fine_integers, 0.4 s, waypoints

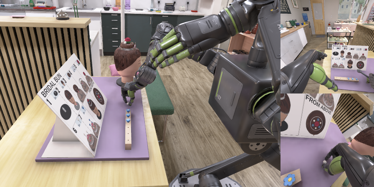R 474 -229 773, 1 -9 -100, 68 -72 7, 7, tips 16 31 124, 16 61 125, 7 45 63, -10 42 56, -22 42 51. L 358 149 1139, 30 -53 -80, -92 -37 -10, 96, tips 15 12 123, 21 -106 124, 4 -106 125, -13 -107 122, -28 -104 102. Base. Camera 471 631 1285, -6 -88 -47, -100 5 3
47417,-22937,77280,28365,11244,-443,698,1579,3086,12427,1597,6085,12498,669,4482,6272,-959,4195,5589,-2177,4200,5078,35772,14895,113939,22487,-15726,8387,9600,1502,1198,12309,2111,-10566,12424,397,-10619,12530,-1256,-10690,12154,-2815,-10436,10222,0,0,0

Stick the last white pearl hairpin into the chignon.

47505,-22691,77695,27327,10667,-4155,721,1526,3039,12411,1498,6299,12498,672,4345,7121,-956,4074,6317,-2137,3997,5668,35808,14964,113919,22490,-15736,8388,9600,1500,1195,12310,2112,-10563,12425,397,-10616,12531,-1257,-10692,12153,-2816,-10435,10223,4,-38,0
